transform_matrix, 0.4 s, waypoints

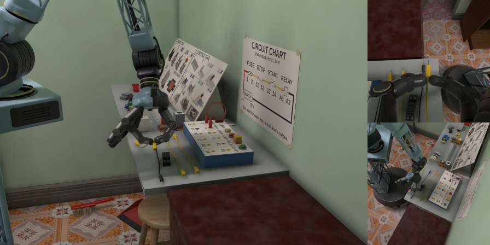R 371 -318 110, -27 -48 -84, -87 49 0, 3, tips 0 -16 158, 30 126 155, 0 11 160, -30 125 157. Camera -226 -1225 565, 58 74 -34, 79 -62 0
matrix: -0.406 -0.873 -0.270 0.371 -0.731 0.487 -0.478 -0.318 0.549 0.003 -0.836 0.110; gripper: 0.003; thumb: 0.000 -0.016 0.158; index: 0.030 0.126 0.155; middle: 0.000 0.011 0.160; ring: -0.030 0.125 0.157

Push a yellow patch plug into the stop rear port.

matrix: -0.595 -0.788 -0.160 0.422 -0.760 0.616 -0.207 -0.314 0.262 -0.001 -0.965 0.165; gripper: 0.000; thumb: 0.000 -0.009 0.154; middle: 0.000 0.000 0.154; ring: -0.030 0.127 0.155
